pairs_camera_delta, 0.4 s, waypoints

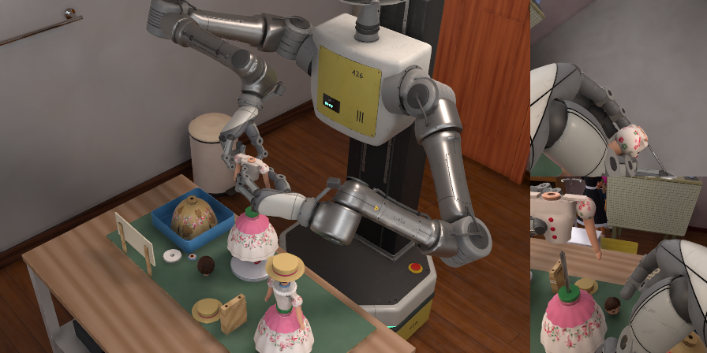R -42 -24 1683, 26 95 17, -81 31 -50, 29, tips 14 19 122, 17 82 124, 7 47 80, -11 43 71. L -27 -13 1546, -45 -62 64, 89 -21 42, 24, tips 15 -28 134, 26 -68 135, 7 -70 135, -11 -47 60. Base. Camera 1239, -1 -80 -61

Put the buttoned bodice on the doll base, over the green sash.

R: position x=+0 y=+0 z=+0 rotation rx=-0.1 ry=+0.1 rz=+0.0 grip=-1 thumb thumb_x=+0 thumb_y=+0 thumb_z=+0 middle middle_x=+0 middle_y=+0 middle_z=+0 ring ring_x=+0 ring_y=+0 ring_z=+0 | L: position x=-1 y=+31 z=+24 rotation rx=-0.1 ry=+0.1 rz=+0.0 grip=-15 thumb thumb_x=-7 thumb_y=-18 thumb_z=-5 index index_x=-1 index_y=+4 index_z=-1 middle middle_x=-1 middle_y=+11 middle_z=-5 ring ring_x=+0 ring_y=+1 ring_z=+0 | base forward=+0 left=+0 turn_left=+0.0
